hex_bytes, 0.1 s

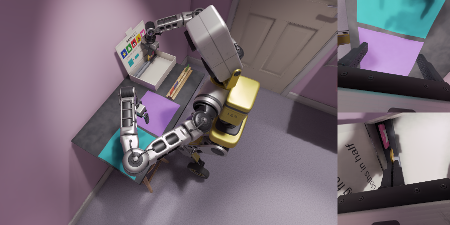R -166 839 947, -16 98 9, 86 18 -48, 2. L -194 795 423, 0 100 0, -87 0 50, 110. Base. Camera 933, -3 87 49, 100 4 0

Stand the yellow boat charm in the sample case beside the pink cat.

8067F083B7EF80E801F9D800800800800800800000800800800
